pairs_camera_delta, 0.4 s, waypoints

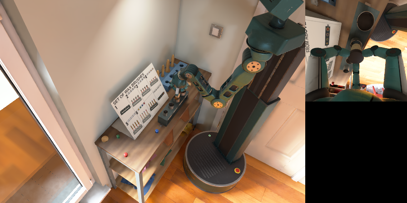R 165 -61 1458, -1 64 77, 72 54 -44, 32, tips 0 -25 135, 21 12 135, -20 12 135. Base. Camera 1233, 1 -64 -77

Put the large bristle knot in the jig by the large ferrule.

position x=-1 y=+26 z=+31 rotation rx=+0.1 ry=+0.3 rz=+0.2 grip=-14 thumb thumb_x=+0 thumb_y=+8 thumb_z=-4 index index_x=-10 index_y=-9 index_z=-7 middle middle_x=+10 middle_y=-8 middle_z=-6
